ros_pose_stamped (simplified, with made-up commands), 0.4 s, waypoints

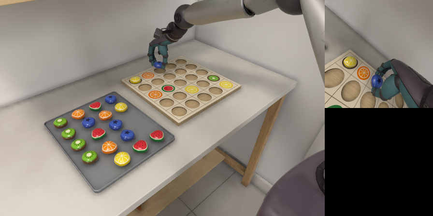R 781 -13 809, 0 1 -100, 97 23 0, 36, tips 15 19 124, 24 69 126, 6 71 125, -10 43 56, -22 42 51. Camera 53 424 1256, 66 -41 -62, -53 -85 0
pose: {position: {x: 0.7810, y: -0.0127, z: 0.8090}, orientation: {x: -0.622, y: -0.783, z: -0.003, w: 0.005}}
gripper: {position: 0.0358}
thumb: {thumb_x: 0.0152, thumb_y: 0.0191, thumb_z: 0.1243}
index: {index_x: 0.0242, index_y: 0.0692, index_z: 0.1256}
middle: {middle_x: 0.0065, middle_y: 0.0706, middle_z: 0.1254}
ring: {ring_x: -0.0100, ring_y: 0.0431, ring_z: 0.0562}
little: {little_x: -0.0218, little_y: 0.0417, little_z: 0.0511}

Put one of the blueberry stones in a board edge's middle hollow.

pose: {position: {x: 0.7947, y: -0.0286, z: 0.7924}, orientation: {x: -0.643, y: -0.766, z: -0.002, w: -0.001}}
gripper: {position: 0.0213}
thumb: {thumb_x: 0.0152, thumb_y: 0.0280, thumb_z: 0.1233}
index: {index_x: 0.0232, index_y: 0.0652, index_z: 0.1246}
middle: {middle_x: 0.0065, middle_y: 0.0665, middle_z: 0.1244}
ring: {ring_x: -0.0101, ring_y: 0.0430, ring_z: 0.0559}
little: {little_x: -0.0215, little_y: 0.0417, little_z: 0.0511}
